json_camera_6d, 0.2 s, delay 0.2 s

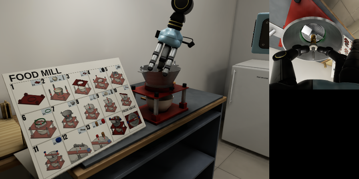R 113 -94 893, -29 91 31, -22 25 -94, 22, tips 0 -26 158, 30 122 159, 0 19 160, -30 125 157. Base. Camera 393, 0 -96 -29
{"arm": {"position": [0.113, -0.094, 0.893], "rotation": [0.932, 0.338, -0.127, -0.221, 0.255, -0.941], "gripper": 0.022, "thumb": [0.000, -0.026, 0.158], "index": [0.030, 0.122, 0.159], "middle": [0.000, 0.019, 0.160], "ring": [-0.030, 0.125, 0.157]}, "base": [0.000, 0.000, 0.000]}

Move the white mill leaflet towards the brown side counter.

{"arm": {"position": [0.113, -0.094, 0.893], "rotation": [0.932, 0.338, -0.127, -0.221, 0.255, -0.941], "gripper": 0.039, "thumb": [0.000, -0.032, 0.158], "index": [0.030, 0.124, 0.158], "middle": [0.000, 0.029, 0.160], "ring": [-0.030, 0.126, 0.157]}, "base": [0.000, 0.000, 0.000]}
